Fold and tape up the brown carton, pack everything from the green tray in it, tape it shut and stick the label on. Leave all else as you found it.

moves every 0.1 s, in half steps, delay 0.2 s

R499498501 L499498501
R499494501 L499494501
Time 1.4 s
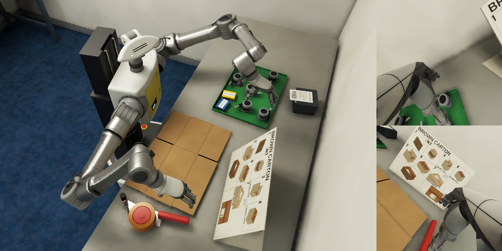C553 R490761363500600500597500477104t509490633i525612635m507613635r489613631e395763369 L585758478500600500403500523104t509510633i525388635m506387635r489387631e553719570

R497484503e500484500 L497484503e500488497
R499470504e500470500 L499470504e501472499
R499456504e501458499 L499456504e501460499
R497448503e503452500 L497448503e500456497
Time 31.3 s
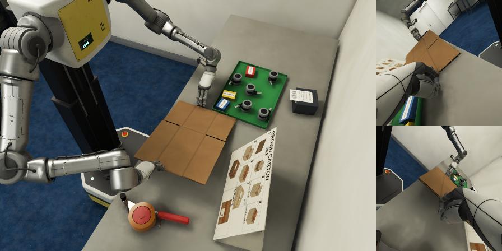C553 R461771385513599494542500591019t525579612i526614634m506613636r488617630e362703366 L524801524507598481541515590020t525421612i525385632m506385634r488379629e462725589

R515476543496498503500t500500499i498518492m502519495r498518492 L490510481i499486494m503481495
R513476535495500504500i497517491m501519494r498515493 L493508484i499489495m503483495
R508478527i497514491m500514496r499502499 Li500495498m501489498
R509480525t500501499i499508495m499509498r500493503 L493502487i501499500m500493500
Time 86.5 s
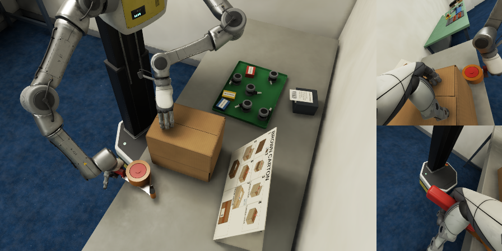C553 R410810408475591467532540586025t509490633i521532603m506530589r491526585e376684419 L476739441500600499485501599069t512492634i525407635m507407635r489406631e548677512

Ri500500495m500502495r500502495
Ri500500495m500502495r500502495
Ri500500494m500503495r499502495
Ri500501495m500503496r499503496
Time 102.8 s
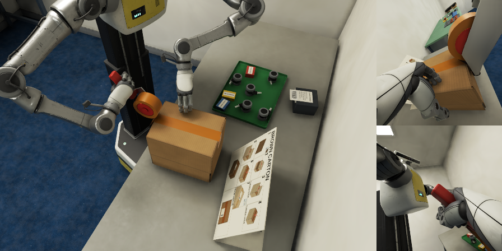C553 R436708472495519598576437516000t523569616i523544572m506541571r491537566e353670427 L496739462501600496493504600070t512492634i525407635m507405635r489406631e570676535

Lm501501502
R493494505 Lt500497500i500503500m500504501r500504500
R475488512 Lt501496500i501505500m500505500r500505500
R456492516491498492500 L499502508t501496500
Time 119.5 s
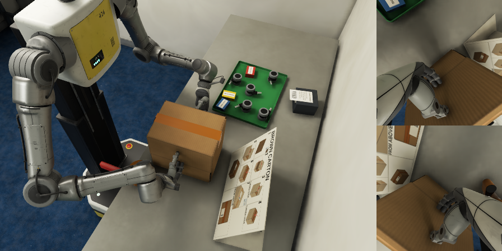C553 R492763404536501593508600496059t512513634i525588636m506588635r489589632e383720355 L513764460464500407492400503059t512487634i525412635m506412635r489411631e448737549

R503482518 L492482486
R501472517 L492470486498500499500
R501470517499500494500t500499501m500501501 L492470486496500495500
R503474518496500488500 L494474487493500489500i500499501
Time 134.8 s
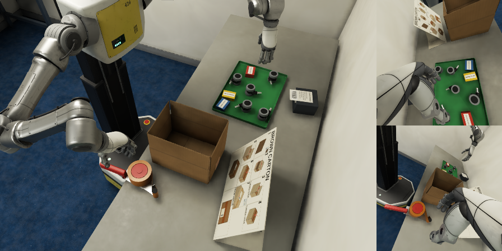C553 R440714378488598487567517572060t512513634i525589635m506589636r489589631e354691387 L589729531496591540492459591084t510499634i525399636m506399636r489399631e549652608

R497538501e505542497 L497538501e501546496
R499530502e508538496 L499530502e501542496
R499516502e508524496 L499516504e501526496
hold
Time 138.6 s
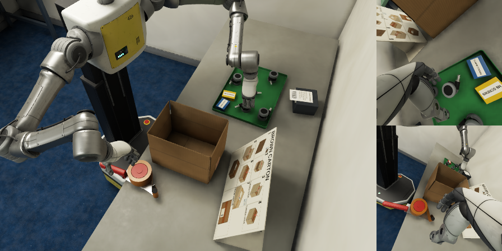C553 R441726378488598487567517572060t512513634i525589635m506589636r489589631e355703387 L578773501529587540515455588074t511494634i525404636m506404635r489403631e557688584

hold
L498518502
L499548504
L499564504
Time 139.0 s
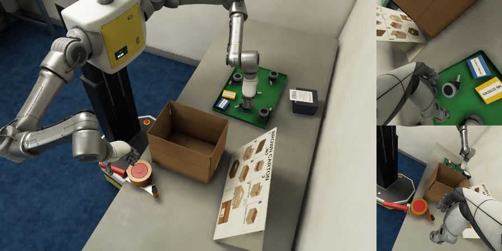C553 R440726378488598487567517572060t512513634i525589635m506589636r489589631e355703387 L578773501529587540515455588075t511494634i525404636m506404635r489403631e557688584

L499560504
L498548502
L498538502
L498526502
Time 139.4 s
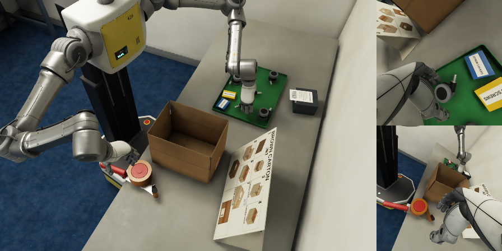C553 R440726378488598487567517572060t512513634i525589635m506589636r489589631e355703387 L578785501529587540515455588075t511494634i525404636m506404635r489403631e556695582

hold
hold
L498500502
hold
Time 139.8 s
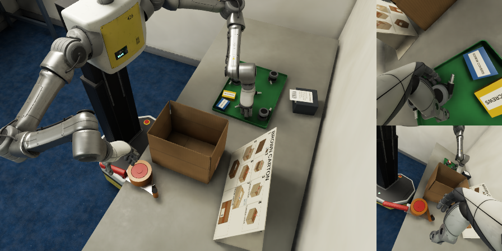C553 R440726378488598487567517572060t512513634i525589635m506589636r489589631e355703387 L578791501529587540515455588074t511494634i525404636m506404635r489403631e556699581

Lt500497500i500502500m500503500r500504500
Lt501494500i500505500m500507500r500507500
Lt501491500i500509500m500510500r500510500
Lt502490500i500510500m500511500r500510500
Lt502490500i500511500m500511500r500511500
Lt500501500i500503500m500511500r500511500
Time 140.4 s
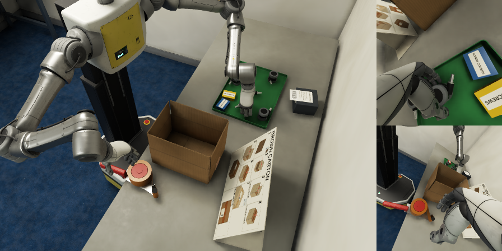C553 R440726378488598487567517572060t512513634i525589635m506589636r489589631e355703387 L578791501529587540515455588063t512489634i525410636m506410635r489410631e556699581

Lt500497500m500499500r500503500
Lt501486498i499505499m500500499
Lt502477496i499510498m500501498r500497500
Lt501478497i499512498m500504499
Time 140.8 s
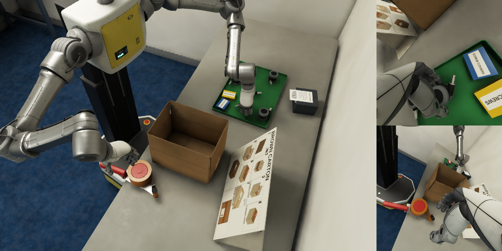C553 R440726378488598487567517572060t512513634i525589635m506589636r489589631e355703387 L578791501529587539515455588054t512487634i525416636m506419636r489423631e556699581

L500486502t501481497i499516498m500509499r500501500
L500464502t501482497r500504500
L498440500t500482496i499516497m500509498r500505500
L498418498t500484497i499516497m500506499r500506500e509450504
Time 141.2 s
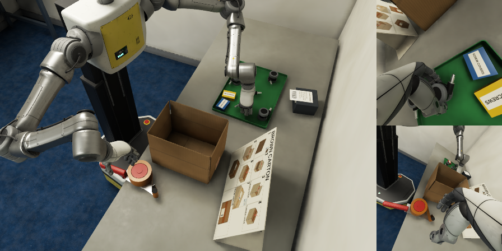C553 R440726378488598487567517572060t512513634i525589635m506589636r489589631e355703387 L578790501529587539515455588045t514478634i525417635m506418635r489420631e556698582

L489400484t500484496e511442494
L478390464500502500500t500483496i499516497r500503500e512444477
L467390445502504500500t500482496e512450459
L458398431502506500500t499482496e511456445
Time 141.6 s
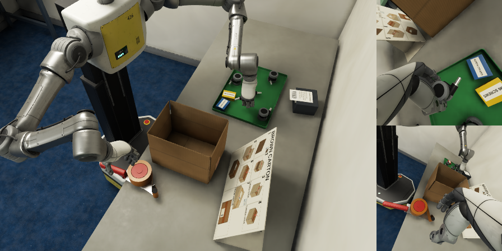C553 R440726378488598487567518572060t512513634i525589635m506589636r489589631e355703387 L577774499530587539515455588036t514475633i525421635m506426634r489427631e557689583

L451406420500506500500t499481496
L446414415500506502500t499481496
L442422414500506502500t499481495
L439430410500506500500t499482495
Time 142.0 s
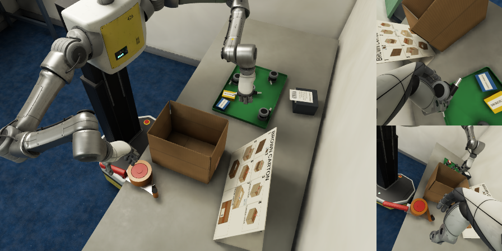C553 R440726378488598487567518572060t512513634i525589635m506589636r489589631e355703387 L570754487532587538518455587035t514475634i526421635m506426634r489428631e560679573

L435436409500506500500t499482495
L431442410500506500500t499482495e486472399
L426448407500506500500t499482495e479472394
L424456407498506500500t498482495
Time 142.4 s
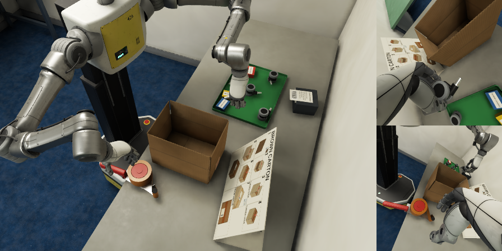C553 R440726378488598487567518572060t512513634i525589635m506589636r489589631e355703387 L556737465533587537523454586035t514475634i526421635m506426634r489428631e559673554

L422464407498506500500t498482495
L418472408t498482496
L417488413498502500500t498482496
L416510417498502498500t498482496
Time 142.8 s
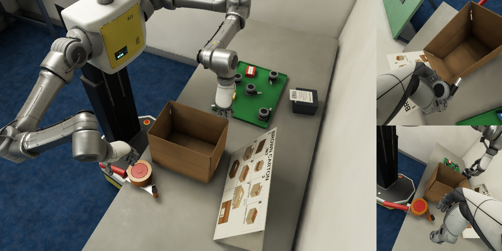C553 R440726378488598487567518572060t512513634i525589635m506589636r489589631e355703387 L539727443534587536527454585035t514475633i526421635m506426634r489428631e554668531

R499498504 L435518440t498482495e454510424
L468510474t498482495e476502464
L494500499t497482495
Lt497482495
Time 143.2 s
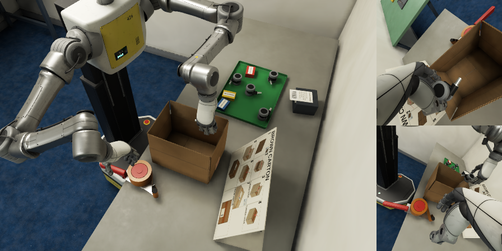C553 R440726378488598487567518572060t512513634i525589635m506589636r489589631e355703387 L524727426535587536528454584035t514475634i526421635m506426634r489428631e543669511

Lt497482495
Lt497482495
L498506502t497482496
L498544502t497482496m501503499
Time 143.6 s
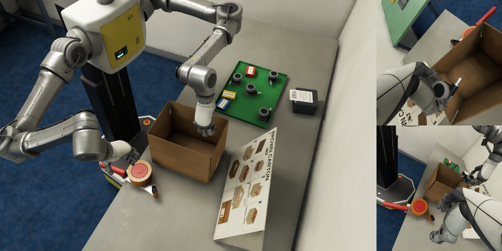C553 R441726378488598487567518572060t512513634i525589635m506589636r489589631e355703387 L522728425535587535528455585035t514475633i526421635m506426634r489428631e543668510

L501584504t497482496
L503602504t497482495
L501606504t496482495
L499604504t496482495
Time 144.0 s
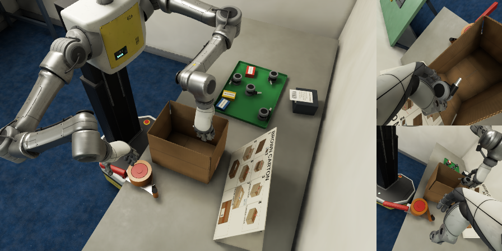C553 R440726378488598487567517572060t512513634i525589635m506589636r489589631e355703387 L522738425535587535528455585035t514475634i526421635m507426634r489428631e543675510

L497604505t496482495e484564491
L499600504t496482495e482560491
L498594502t496482495e480560492
L498582502t496482496e483548495
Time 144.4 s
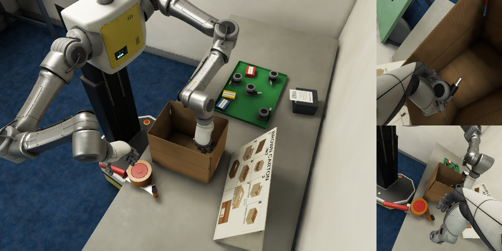C553 R440726378488598487567517572060t512513634i525589635m506589636r489589631e355703387 L522761425535587536528454585035t514475633i526421635m507426634r489428631e541689509

L499564504t496482496e485538495
L501548504t496482496
L499538504t496482495
L498528502t496482495
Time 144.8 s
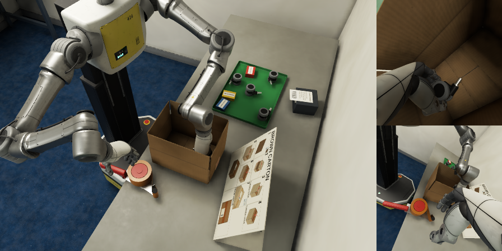C553 R440726378488598487567517572060t512513634i525589635m506589636r489589631e355703387 L522780425535587535528454585035t514475634i526421635m507426634r489428631e537699509

L498524502t496482495
L498514502t496482495
Lt496482495
Lt496482496
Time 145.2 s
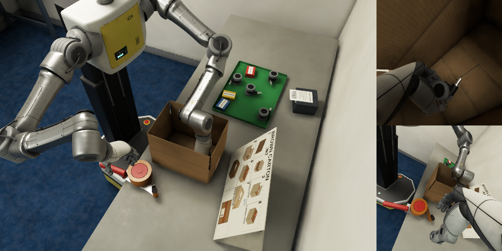C553 R440726378488598487567517572060t512513634i525589635m506589636r489589631e355703387 L522787425535587535528455585035t514475634i526421635m507426634r489428631e535704508

Lt496482496
Lt495482496
Lt495482495
L501496504t495482495
L503496504t495482495
Lt495482495
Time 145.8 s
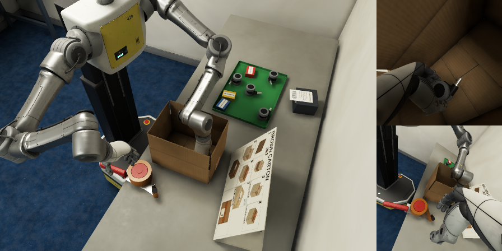C553 R440726378488598487567517572060t512513634i525589635m506589636r489589631e355703387 L522788425535587535528455585035t514475634i526421635m507426634r489428631e535705508

Lt495482495
Lt495482495
Lt495482495
Lt497491498i499507499m500501500
Lt500500501i500501500m500501500
Lt500501500i500499500m500499500r500499500
hold
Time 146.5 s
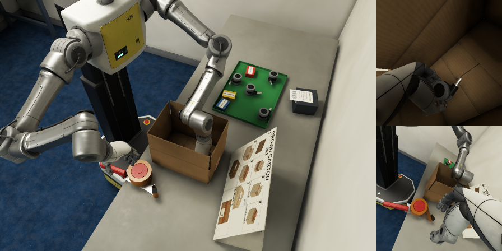C553 R440726378488598487567517572060t512513634i525589635m506589636r489589631e355703387 L522788425535587535528455585036t514475633i526421635m507426635r489428631e535704509

Lt500500499i500499500m500498500r500498500
Lt500501500i500499500m500498500r500498500
Lt499504500i500495500m500495500r500495500
Lt499508500i499492499m500490500r500488500
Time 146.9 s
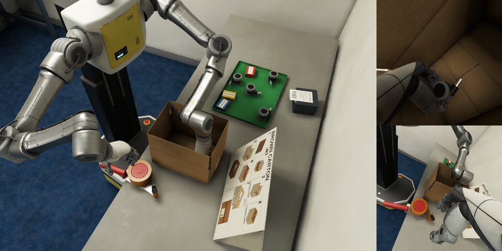C553 R440726378488598487567517572060t512513634i525589635m506589636r489589631e355703387 L522788425535587535528455585039t514477634i526419636m507425635r489427631e535704509

Lt498510500i499491500m500487501r500486500
Lt498511500i499491500m499487500r500485500
Lt498509500i500492500m499489500r500488500
Li500496500
